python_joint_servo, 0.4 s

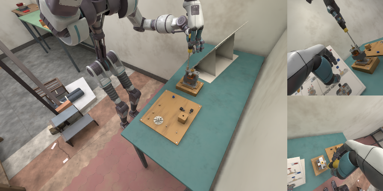R joints 144 1 -114 105 108 -80 145, 536 185 1150, -16 20 -97, 60 -76 -26, 27, tips 21 34 153, 34 81 155, 9 82 154. L joints -13 38 30 126 94 -40 -48, 498 394 958, 53 -31 -79, -67 41 -61, 40, tips 21 -28 153, 30 -88 154, 6 -89 154. Torso joints 508. Base. Camera 802 -479 1524, -48 45 -76, 78 62 -12
right.servo_j([2.520, 0.009, -1.985, 1.832, 1.894, -1.404, 2.531])
right.gripper.move(0.027)
right.move_thumb(0.021, 0.034, 0.153)
right.move_index(0.034, 0.081, 0.155)
right.move_middle(0.009, 0.082, 0.154)
left.servo_j([-0.232, 0.658, 0.519, 2.190, 1.635, -0.694, -0.834])
left.gripper.move(0.040)
left.move_thumb(0.021, -0.028, 0.153)
left.move_index(0.030, -0.088, 0.154)
left.move_middle(0.006, -0.089, 0.154)
torso.move(0.508)
base.move(0.000, 0.000, 0.000)

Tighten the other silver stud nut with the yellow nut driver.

right.servo_j([2.517, 0.012, -1.983, 1.831, 1.897, -1.404, 2.526])
right.gripper.move(0.029)
right.move_thumb(0.021, 0.033, 0.153)
right.move_index(0.034, 0.082, 0.155)
right.move_middle(0.009, 0.083, 0.154)
